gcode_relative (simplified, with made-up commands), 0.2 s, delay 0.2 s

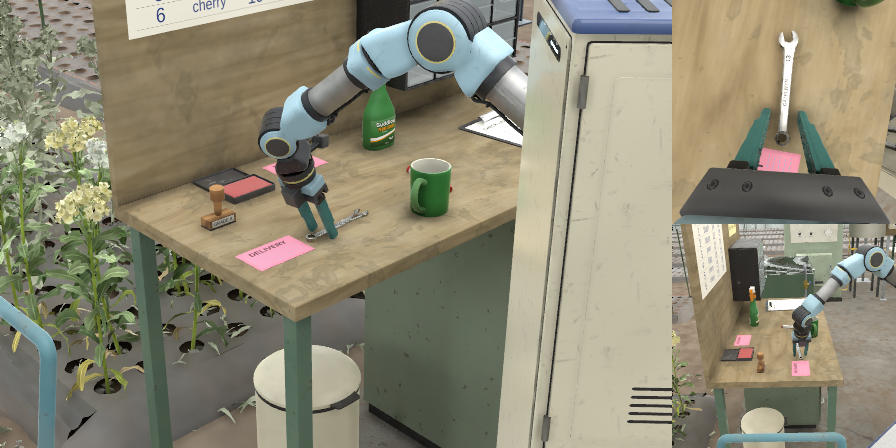R 655 -475 865, -27 -33 -90, -78 62 0, 40. Camera 571 1226 1695, 3 -90 -43, -100 -3 0

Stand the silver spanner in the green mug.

G91 G1 X0.3 Y0.5 Z-0.3 A0.2 B0.0 C0.0 S1.8
